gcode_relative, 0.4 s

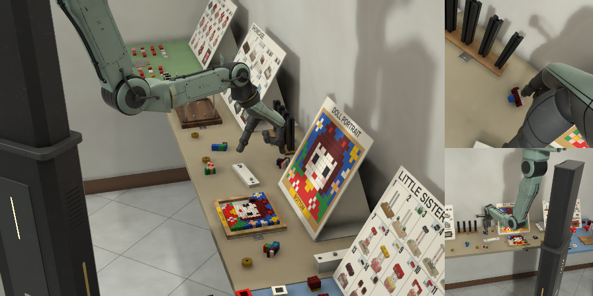R 575 -204 68, -12 12 -99, 70 -70 -17, 80, tips 20 -13 148, 19 119 150, 8 53 90, -13 48 80. Base. Camera -1015 -1132 940, 75 51 -43, 54 -84 -5

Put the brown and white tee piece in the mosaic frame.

G91 G1 X11.5 Y-22.3 Z-4.6 A-2.3 B-2.5 C-12.1 S61.3
M100 (thumb) 0.0 11.2 -0.2
M100 (index) 0.8 -13.6 -0.5
